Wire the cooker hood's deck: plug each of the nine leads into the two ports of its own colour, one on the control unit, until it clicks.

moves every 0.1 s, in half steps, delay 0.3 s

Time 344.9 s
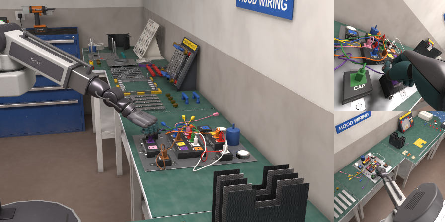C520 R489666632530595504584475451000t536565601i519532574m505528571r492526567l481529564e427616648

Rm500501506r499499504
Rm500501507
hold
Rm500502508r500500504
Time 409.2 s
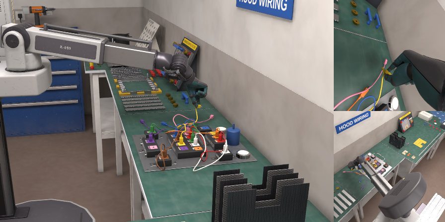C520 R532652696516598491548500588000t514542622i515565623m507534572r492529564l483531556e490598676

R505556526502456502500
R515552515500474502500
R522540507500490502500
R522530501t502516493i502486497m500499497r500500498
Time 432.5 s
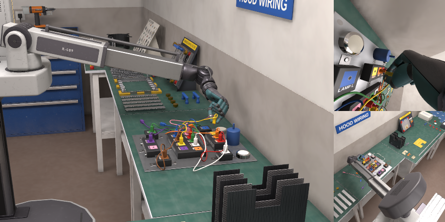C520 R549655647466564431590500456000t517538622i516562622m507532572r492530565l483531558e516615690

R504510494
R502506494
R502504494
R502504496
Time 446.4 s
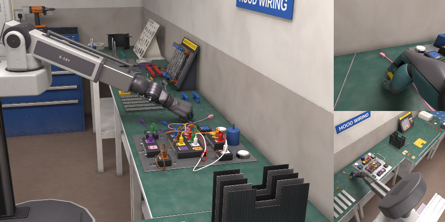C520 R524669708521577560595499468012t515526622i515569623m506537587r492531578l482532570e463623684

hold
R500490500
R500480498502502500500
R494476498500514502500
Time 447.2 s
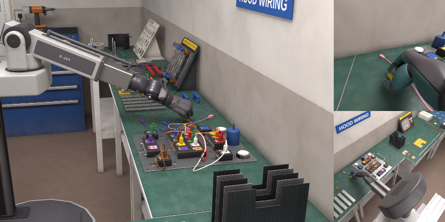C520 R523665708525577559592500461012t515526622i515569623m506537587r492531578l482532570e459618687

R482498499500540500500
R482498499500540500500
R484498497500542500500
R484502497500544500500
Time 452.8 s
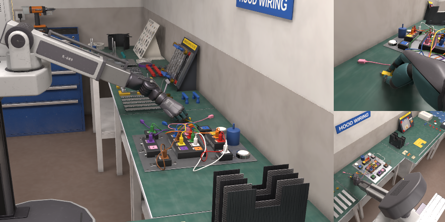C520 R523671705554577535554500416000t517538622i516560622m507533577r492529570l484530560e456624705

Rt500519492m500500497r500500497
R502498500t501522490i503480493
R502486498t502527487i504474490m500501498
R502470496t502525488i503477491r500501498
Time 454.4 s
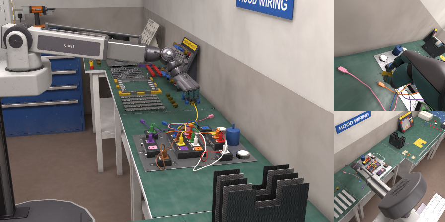C520 R530645686509599509570500428000t515537622i517560622m507533570r492529564l483531556e477593697

R530492447465486527500t503526488i504475490
R530496449465484527500t504528486i504472489
R530502449463484527500
R532506451461486526500
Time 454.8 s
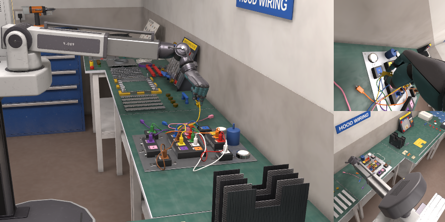C520 R536641672484597481578500438000t514538622i516560622m507533570r492529564l483531556e495589694

R532512453463486523500i505474489
R532516455463484523500
R532526457463484521500
R530532459465486519500
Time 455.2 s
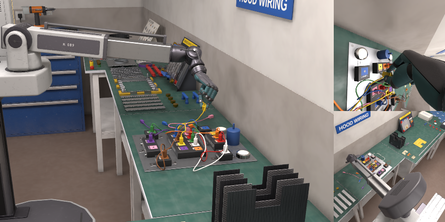C520 R541642661471585456584500446000t514538622i516559622m507533570r492529564l483531556e504592694

R525536467474490513500
R517532475488496504500t504525488i504476491
R511528482496498500500t503517493i503484495
R507522486t503514495i502487497
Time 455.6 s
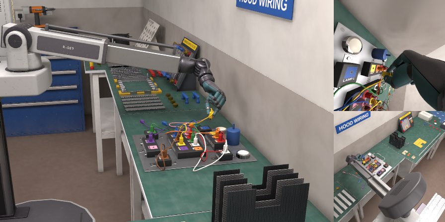C520 R548648651465565432589501455000t514538622i516560622m507533570r492529564l483531556e515607694

R504514494
Ri501486496
R500500500t502515494i501487496
hold
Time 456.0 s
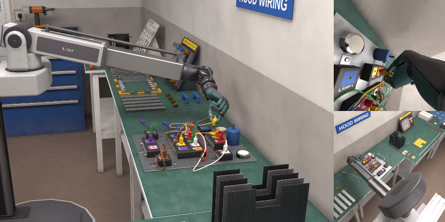C520 R550652648466563431590500456000t515537623i517560622m507533570r492529564l483531556e516612691

hold
hold
Rt502513495i502489497
Rt501512495i501489497
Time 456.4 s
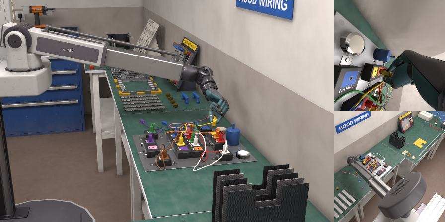C520 R550652648466563431590500456000t515538622i516560622m507533570r492529564l483531556e516612691

Rt501511496i501490497
hold
Rt502510497
R500502498502500500500i501490498m500500501l500500502
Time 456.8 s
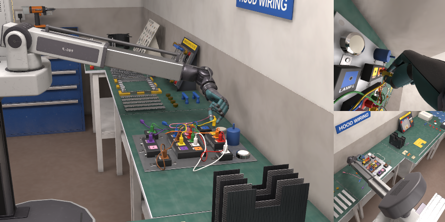C520 R550652648466563431590500456000t515538622i516561622m507533570r492529564l483531556e516612691

R498508494510500492500r500501499
R494516488515500485500
R496516488512500488500t500510497m500500501
R500514490t500510496i501492498
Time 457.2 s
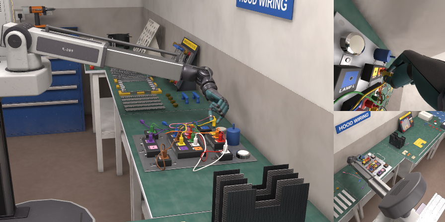C520 R550653648467566432590499456000t515538623i516561622m507533571r492529564l483531557e515611690

R504512492m500500501r499500500
R504510494l501500502
R504506494
R502504496
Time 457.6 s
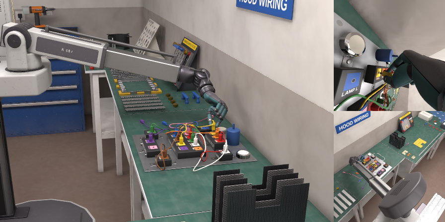C520 R549656646471571436590497456000t515537623i516560622m507533571r492529564l483531558e513612687

R502504498
R500504500
R500504502t503512496i502490498r500500498l501501500
R498504504t503514495i502488497m500500499
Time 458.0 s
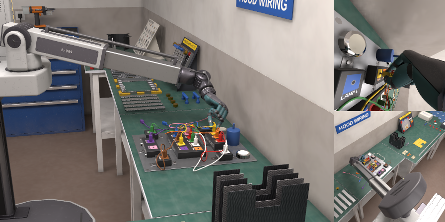C520 R550658645471571436590497456000t514537622i516560622m507533572r492529565l483530558e513614686

R498506504t503515494i502487496l501500499
R500506502t503517494i502485496
Rt504518493i503483495m500500499
Ri503481494
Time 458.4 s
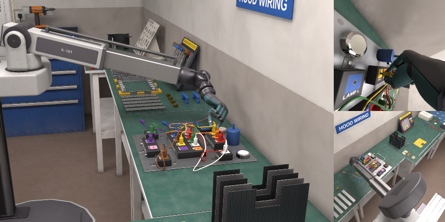C520 R549658646471571436590497456000t514538622i516561622m507533571r492529565l483531558e513614687

hold
hold
R500502496514500493500t504517493i503483495
R500500492526500489500
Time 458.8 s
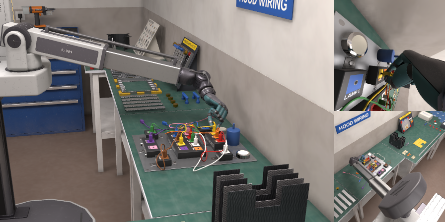C520 R550658646471571436590497456000t514538622i516561622m507533570r492529564l483530557e513614687

R498500490532500487500t504516493i503484495
R498500494533500485500
R498502498533500485500t504515494
R498502500533500485500t504514495
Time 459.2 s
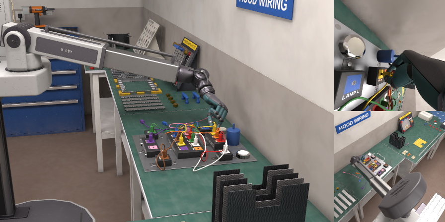C520 R550658645476581447590497456000t513539622i517561622m507533570r492529564l483530557e511610681

R498500496533500485500i502484496
R498500492531500485500
R498500490531500485500
R498500494531500485500t506516494i501486496
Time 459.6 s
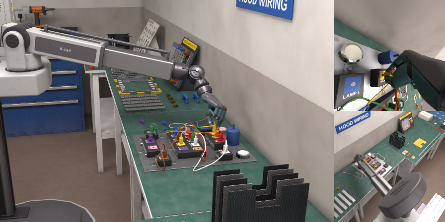C520 R549658646485593465589498455000t513538622i517561622m507533570r492529564l483530557e507606675

R498502494529500485500
R500502496526500487500
R500502498510500496500
R502502502494500502500t502518493i502486496
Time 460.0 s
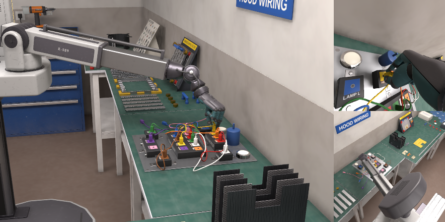C520 R549658645497599490589498455000t514537623i517559622m507533570r492529564l483530557e500603663

hold
hold
hold
hold
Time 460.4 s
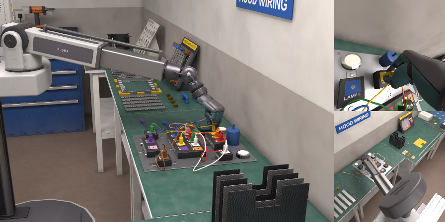C520 R549658645498600492589498454000t514537623i517559622m507533570r492529564l483530557e499603661

hold
hold
R502504498t505523490i503480493
R502508496t505527488i503476491
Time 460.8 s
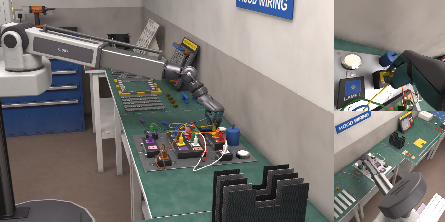C520 R549658645498600492589498454000t513537623i517559622m507533570r492529564l483530557e499603662

R502510500t506527487i502476490
R502510502500500502500t507527487
R500510500i502476490
R498510498
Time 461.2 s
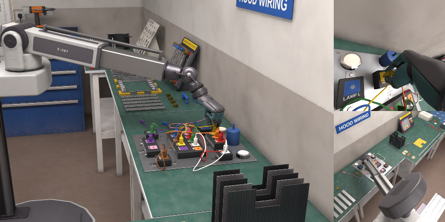C520 R549659645498600492589498454000t509538622i519558622m507533570r492529564l483530557e499604662

R498510498
hold
hold
Rt513526488i504479492
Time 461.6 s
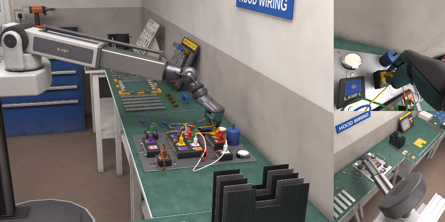C520 R549659645498600492589498454000t509539622i516559622m507533570r492529564l483530557e500604662

Rt514526488
hold
Rt511526488
Rt508526488
Rt506526488
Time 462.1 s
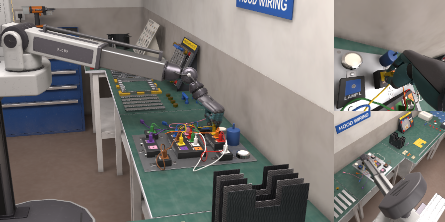C520 R549659645498600492589498454000t513538622i516559622m507533570r492529564l483530557e499604662

hold
hold
hold
R502510498t504526488
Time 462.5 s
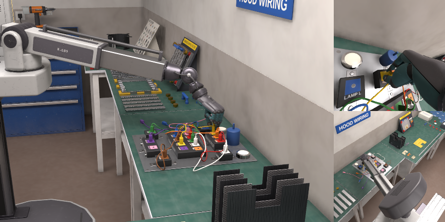C520 R549659645497600492589498454000t517538623i516560622m507533570r492529564l483530557e499604662

R502514496t503526488
R502516498t502527488
R504518500
R502518502t502527488
R500518500t503526488
R498518498
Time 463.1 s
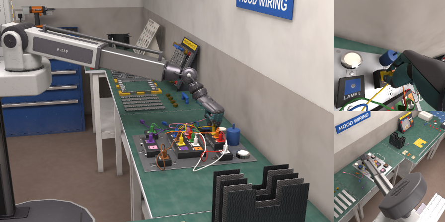C520 R549659645498600492589498454000t515538623i516560622m507533570r492529564l483530557e500605662

R500518496
hold
hold
hold
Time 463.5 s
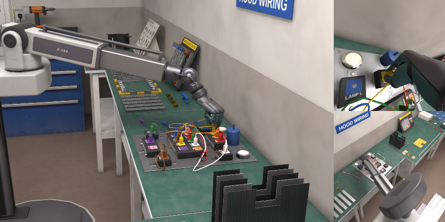C520 R549660645498600491589498454000t514539622i516561622m507533570r492529564l483530557e499605662

R502512498t502492499i500502500m500504517r499502513l500502513
R502508500t502487499i499506501
R502504500t502482499i498510501
R500494502t501488500i499509501l500501504
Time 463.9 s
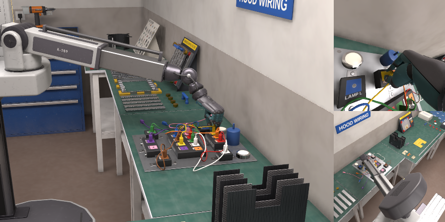C520 R549660645498600492589498454000t514538622i516561622m507533574r492529567l483530560e500605662

R500494500t500497500i500503500m499501504r500500501
R500494500t499502501
R502490500i500498500m499501502
R502484500m500501500
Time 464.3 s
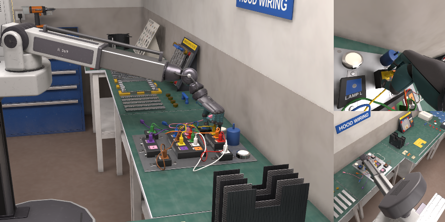C520 R549660645497600492589499454015t516523621i515571623m506536587r491531578l482532570e499604662

R500474500m500500499
R500466500
R500464500
R500470500
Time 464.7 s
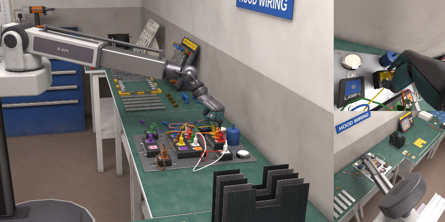C520 R549656645497600492589499454012t515526622i515569623m506537588r491531578l482532570e499601662

R500484500
hold
hold
hold
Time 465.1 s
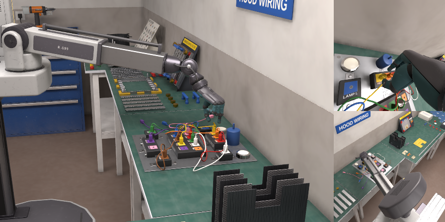C520 R549650645497600492589499454012t515526622i515569623m506537587r491531578l482532570e499596662

R506488508505508480500
R513474516512516461500
R513468518516518455500
R513474518516516457500
R508486512509510474500
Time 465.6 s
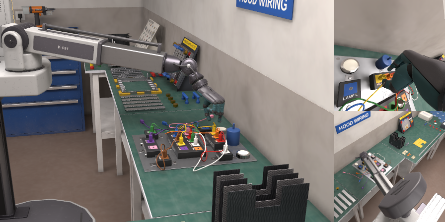C520 R550648646507600494587491451012t515526622i515569623m506537587r491531578l482532570e495596663

R504496504504504490500
hold
hold
hold
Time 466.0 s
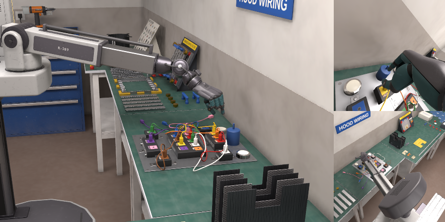C520 R553643650530595501578476441012t515526622i515569623m506537587r491531578l482532570e490598665

hold
Rt504502500i500504500m500500501
Rt528515498i499524498m499506513r499503505l500501502
Rt547534486i502549488m498547535r497522529l497506514
Rt545551470i506560474m498586526r492570537l487535531
Rt520558459i511547471m499595498r493596514l478572519
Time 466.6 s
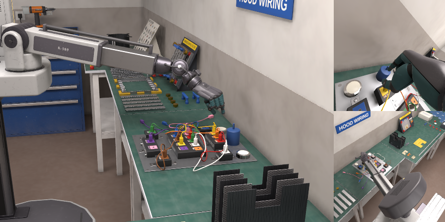C520 R553643650530595502577476441012t518527622i515571623m506537588r491531578l482532570e490598665

Rt493549462i508523480r495584485l481576496
Rt485528478i506508492l487551481
Rt489511493i502497503m501506495l497517489
Rt498496506i500463522m500486510r500496504l499503498
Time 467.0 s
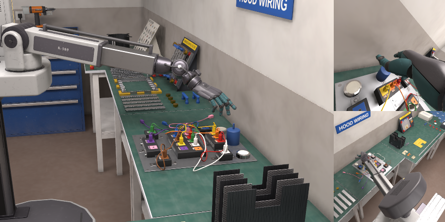C520 R553643649530595502577476441032t571585587i523636598m504629614r484613614l465584602e490598665

Rt499482517i496416513m501433518r502455523l502485512
Rt489472523i494404479m501397487r506407508l511444515
Rt475471520i494433458m501410459r508401469l520420490
Rt479482511m501453453r507435450l518434471
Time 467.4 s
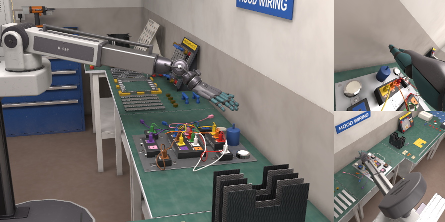C520 R553643649530595502577476441010t559600578i526617611m504633612r483635600l458615586e490598665

Rt487487505l514469468
Ri498497494m500497491l506493484
Rt490487502i498499495m500499497r500499497l502498494
R500514498t491487502i497499495r500500499l501499496
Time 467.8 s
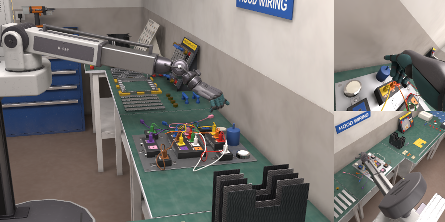C520 R553643650530595502577476441000t547579600i520535580m506530580r491528577l478533579e490598665

R500536496t495487497m500500499
R500556496t499489499l501500497
R500566498t500497500
R500560500t500497500l501500497
